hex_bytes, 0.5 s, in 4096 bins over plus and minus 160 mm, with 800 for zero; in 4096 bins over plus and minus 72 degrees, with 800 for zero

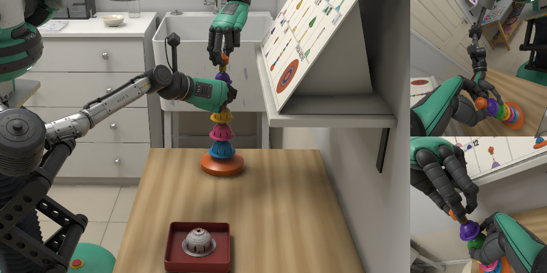R 37 442 1103, 25 54 80, 95 -1 -30, 22, tips 16 21 124, 16 71 125, 7 45 62, -10 43 56, -22 42 51. L 39 346 1109, 1 100 -1, 50 0 87, 25, tips 18 -25 124, 25 -65 126, 5 -66 125, -10 -42 56, -22 -41 51. Base. Camera 653, -1 45 89, 100 1 0

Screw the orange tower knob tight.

800800800800800800ECD8008008008008008008008008008008008008008008007FC81B8057F480B8039A37EC8408027EA77F7F880A7A980580182984880481084A800800800
